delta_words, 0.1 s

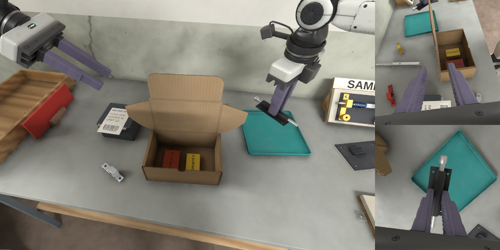R 254 361 384, 8 100 6, 80 -10 60, 16. L -211 259 384, 77 64 -6, -8 0 -100, 40. Base. Head 4 48. Camera 1353, 0 75 66, 100 0 0

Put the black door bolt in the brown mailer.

R left 18 up 38 near 30 ccw 6 close 16 L right 0
